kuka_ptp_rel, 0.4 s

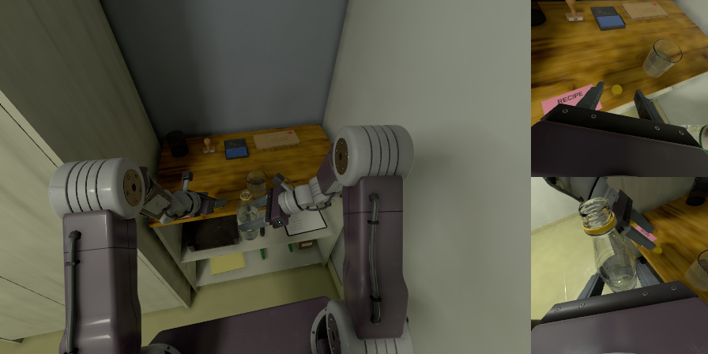R joints 9 34 125 82 54 26, 425 -30 914, 22 78 -58, 96 -27 0, 60. L joints -4 42 115 130 26 25, 563 68 859, 60 -38 -71, -53 -85 0, 66. Torso joints 604. Camera 21 -15 1517, 68 -13 -73, -19 -98 0

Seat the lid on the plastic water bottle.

R: PTP_REL {A1 0.00, A2 0.06, A3 -0.08, A4 -0.03, A5 0.01, A6 0.05}
R: GRIP(50.9)
L: PTP_REL {A1 -1.11, A2 7.07, A3 -6.55, A4 1.50, A5 0.09, A6 -1.06}
L: GRIP(57.4)
